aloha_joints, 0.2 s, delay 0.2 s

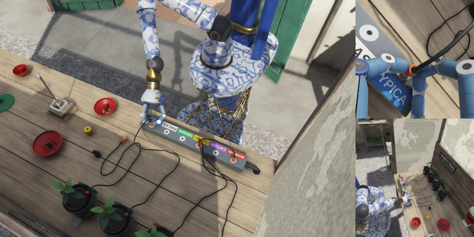R joints 78 63 66 134 29 -16 -19, 528 -21 860, 67 38 -64, 56 -82 11, 9, tips 0 -17 134, 10 7 130, -2 8 130. Torso joints 502. Base. Camera 903 477 1805, -41 -37 -83, -62 78 -4
[1.361, 1.101, 1.160, 2.341, 0.504, -0.284, -0.338, 0.06, 0.000, -0.017, 0.134, 0.010, 0.007, 0.130, -0.002, 0.008, 0.130, 0.502, 0.000, 0.000, 0.000]

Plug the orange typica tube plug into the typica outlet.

[1.346, 1.137, 1.137, 2.330, 0.483, -0.306, -0.347, 0.00, 0.000, 0.003, 0.120, -0.009, -0.005, 0.114, 0.010, -0.007, 0.115, 0.502, 0.000, 0.000, 0.000]
